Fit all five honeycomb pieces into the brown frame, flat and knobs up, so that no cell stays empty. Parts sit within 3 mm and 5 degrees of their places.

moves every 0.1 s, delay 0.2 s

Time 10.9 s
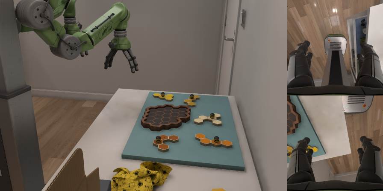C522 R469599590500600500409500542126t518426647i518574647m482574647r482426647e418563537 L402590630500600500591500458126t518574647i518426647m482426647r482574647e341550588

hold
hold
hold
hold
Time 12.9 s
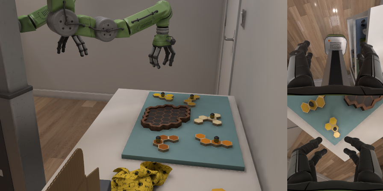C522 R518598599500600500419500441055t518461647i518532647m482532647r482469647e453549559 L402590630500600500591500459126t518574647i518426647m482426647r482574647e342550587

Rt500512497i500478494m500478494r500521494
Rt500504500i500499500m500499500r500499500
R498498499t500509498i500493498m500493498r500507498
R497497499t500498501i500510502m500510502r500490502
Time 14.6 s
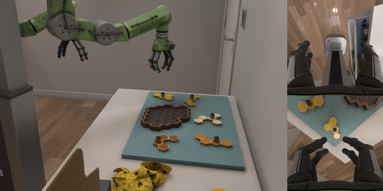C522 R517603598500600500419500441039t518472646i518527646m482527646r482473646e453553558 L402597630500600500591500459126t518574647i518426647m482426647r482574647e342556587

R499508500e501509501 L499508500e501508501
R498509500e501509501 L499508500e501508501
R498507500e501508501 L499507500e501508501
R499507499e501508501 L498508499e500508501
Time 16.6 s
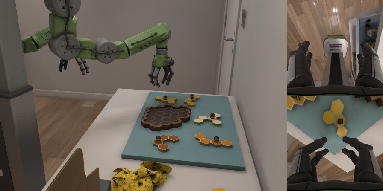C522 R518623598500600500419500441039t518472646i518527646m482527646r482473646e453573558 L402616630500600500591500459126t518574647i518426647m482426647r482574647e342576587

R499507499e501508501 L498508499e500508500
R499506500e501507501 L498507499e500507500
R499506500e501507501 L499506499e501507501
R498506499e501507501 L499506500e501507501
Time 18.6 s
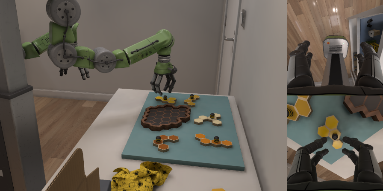C522 R520628588500600500419500441039t518472646i518527646m482527646r482473646e452581554 L402622630500600500591500459126t518574647i518426647m482426647r482574647e342582587

hold
R498506500t500502500i500498500m500498500r500502500
R499512500t500508500i500493500m500493500r500507500
R499512500t500511500i500489500m500489500r500511500
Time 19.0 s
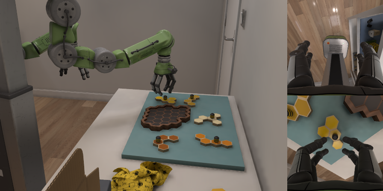C522 R520629588500600500419500441039t518472646i518527646m482527646r482473646e452581554 L402622630500600500591500459126t518574647i518426647m482426647r482574647e342582587

R499509499t500511500i500489500m500489500r500511500
R499505499t500502499i500497499m500497499r500503499
Rt500512495i500482493m500482493r500518493
Rt500504501i500496501m500497501r500503501
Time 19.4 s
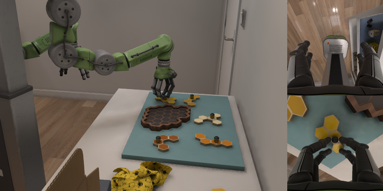C522 R520634588500600500419500441017t518484646i518517646m482517646r482483646e452583554 L402622630500600500591500459126t518574647i518426647m482426647r482574647e342582587

Rt500497501i500504501
R499495500t500504498i500492497m500498500r500502500
R499492499t500516492i500475487m500479489r500521489
R500485497500504500500t500527486i500463479m500466478r500533478
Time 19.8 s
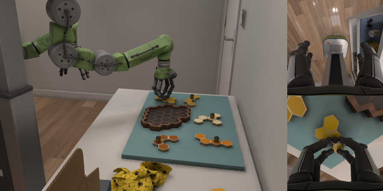C522 R520634588500600500419500441017t518484647i518517646m482512646r482488646e452584554 L402622630500600500591500459126t518574647i518426647m482426647r482574647e342582587

R501480493500510500500t500526487i500466481m500473483r500527483
R504478486500521500500i500468482m500475484r500525484
R507480479500533500500t500523489i500468483m500477486r500524486
R510486476500539500500t500521489i500469484m500478487r500522487
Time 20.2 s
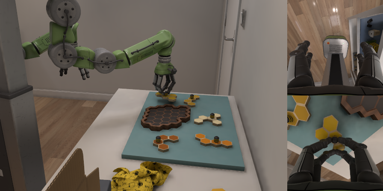C522 R521627586500600500413500451011t518486646i518513645m482505643r482495642e452581554 L402622630500600500591500459126t518574647i518426647m482426647r482574647e342582587

R511492474500542501500t500520490i500471485m500479488r500521488
R510496473500543501500t500520491i500472486m500480489r500520489
R510498474499543500500t500519491m500481489r500519489
R510499474499542500500i500473487m500481490r500519490
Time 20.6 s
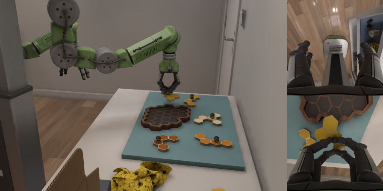C522 R525622575499600501400499509012t518486646i518514645m482505643r482495643e455580551 L402622630500600500591500459126t518574647i518426647m482426647r482574647e342582587

R510499474499542500500t500518491i500474487m500482490r500518490e508501492
R510499473499543500500t500518492i500474488m500483491r500517491e507499492
R510498474500542500500i500475488e507498492
R509498476500538500500t500517492e507498492
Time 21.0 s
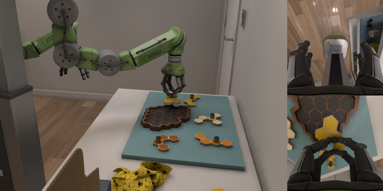C522 R531622564499600500427500568012t518486646i518514645m482505643r482495643e458582547 L402622630500600500591500459126t518574647i518426647m482426647r482574647e342582587

R508498479499533500500i500476488m500484491r500516491e506499494
R506498484499526499500i500476489m500484492r500516492
R503498489500519499500
R501498493500511500500
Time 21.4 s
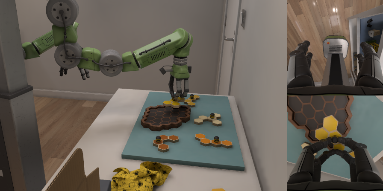C522 R535622553500600500477500597012t518486646i518514646m482505643r482495643e462581543 L402622630500600500591500459126t518574647i518426647m482426647r482574647e342582587

R500498497500504500500
R499499499500501500500t500516493i500477489m500485492r500515492
R499500499
R499501500m500486492
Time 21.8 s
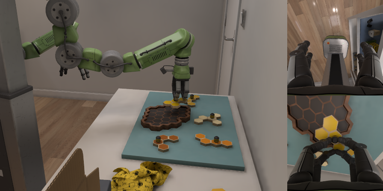C522 R536622551500600500487500599012t518486646i518514646m482505643r482495643e463582543 L402622630500600500591500459126t518574647i518426647m482426647r482574647e342582587

Ri500478490r500514493
hold
hold
R499504499499503500500
R499508499498506501500
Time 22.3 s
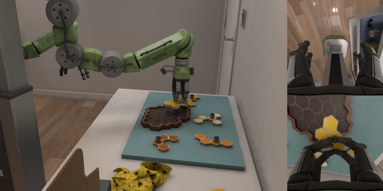C522 R536622551500600500487500599012t518486646i518514646m482505643r482494643e463582543 L402622630500600500591500459126t518574647i518426647m482426647r482574647e342582587

R500510500499505501500
R500510500
R499509499500501500500
R498508499
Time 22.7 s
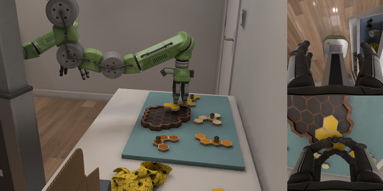C522 R536626551498600498493501600012t518486646i518514646m482505643r482494643e464584543 L402622630500600500591500459126t518574647i518426647m482426647r482574647e342582587

R498506499
R499505499
R499504499
R499503500
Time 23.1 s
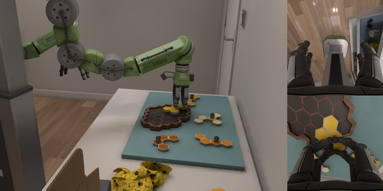C522 R536630551498600498494501600012t518486646i518514646m482505643r482494643e463586543 L402622630500600500591500459126t518574647i518426647m482426647r482574647e342582587

hold
hold
hold
R499500499t500508497i500489496m500493497r500507497
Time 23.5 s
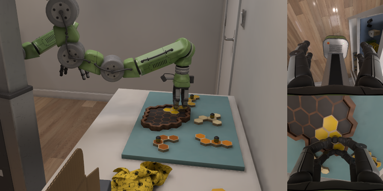C522 R536631551498600498494501600013t518486646i518514646m482506643r482494644e463587543 L402622630500600500591500459126t518574647i518426647m482426647r482574647e342582587

Rt501500500i500499500m500499500r500501500
Rt500499500i500501500m500501500r500499500
R499499500t500498500i500501500m500501500r500499500
R499495500t500498500i500501500m500502500r500498500
R499490500t500498500i500502500m500502500r500498500
R499485500t500492500i500508500m500513501r500487501
R500483502t500489500i500511500m500517502r500483502
R506488511t500492500m500516502r500484502
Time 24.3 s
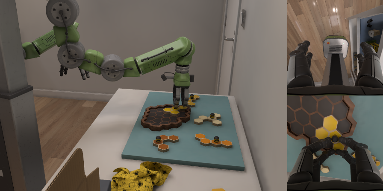C522 R537630551498600498494501600018t519482646i518517646m482508644r482492644e463586543 L402622630500600500591500459126t518574647i518426647m482426647r482574647e342582587

R513495521500499500500
R521499533m500505501r500495501
R525500540501499499500
R527499543501498498500
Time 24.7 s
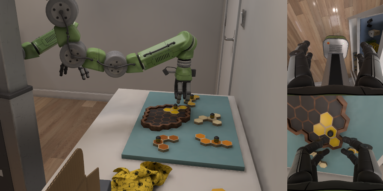C522 R541625558498600498493502600039t519472646i518527646m482526646r482474646e470581547 L402622630500600500591500459126t518574647i518426647m482426647r482574647e342582587

R526499543501498498500m500501500
R524500540
R521503535501499498500
R516504526
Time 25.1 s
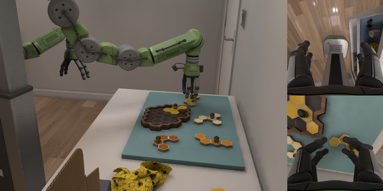C522 R552626575498600499491501600039t519472646i518528646m482527647r482473647e479577555 L402622630500600500591500459126t518574647i518426647m482426647r482574647e342582587

R511504518501499498500
R506503511
R502501505
hold
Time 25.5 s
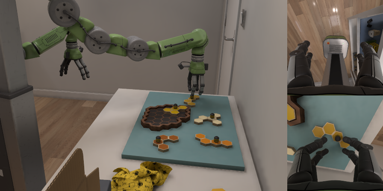C522 R559628587499600499490501599039t519472646i518528646m482528646r482473647e487569562 L402622630500600500591500459126t518574647i518426647m482426647r482574647e342582587

R499500499
hold
R499500499
hold
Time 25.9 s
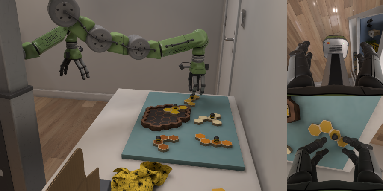C522 R560628589500600499490501599039t519472646i518528646m482528646r482473647e487568562 L402622630500600500591500459126t518574647i518426647m482426647r482574647e342582587

hold
hold
R498505499501500500500t500505500i500495500m500495500r500506500
R499511499t500511500i500489500m500489500r500511500
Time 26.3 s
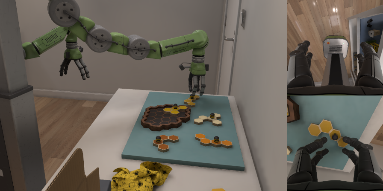C522 R560629588500600499490501599039t519472646i518528646m482528646r482473647e487569562 L402622630500600500591500459126t518574647i518426647m482426647r482574647e342582587

R499512499t500511500i500489500m500488500r500512500
R499509500t500508500i500492500r500507500
R498505500t500508497i500488496m500488496r500512496
Rt500501500i500499500m500498500r500502500
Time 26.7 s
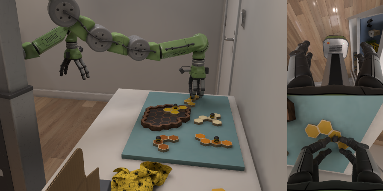C522 R561634588500600500490500599019t519483646i518518646m482518647r482483647e488569562 L402622630500600500591500459126t518574647i518426647m482426647r482574647e342582587

Rt500505499i500493498m500494498r500506498
R499498499t500515494i500479491m500482492r500518492
R499495499t500524487i500466481m500469482r500531481
R499491499m500475484r500525484
